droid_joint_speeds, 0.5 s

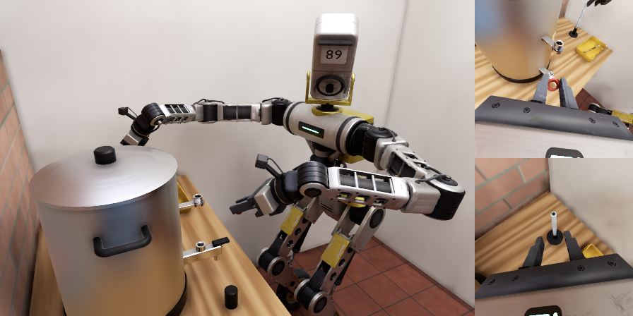R joints 88 39 -74 67 -139 89 59, 650 -396 241, 47 -51 -72, -64 -76 13, 40. L joints 86 62 -76 97 -60 51 -36, 532 179 266, 39 -74 -55, -88 -47 0, 22. Torso joints 299. Base. Camera 933 767 702, -51 -76 -40, -83 56 0

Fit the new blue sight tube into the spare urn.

[0.00, -0.13, -0.01, -0.26, -0.20, -0.08, 0.36, 0.60, 0.00, 0.00, 0.00, 0.00, 0.00, 0.00, 0.00, 0.85, 0.000, 0.000, 0.000, 0.000]
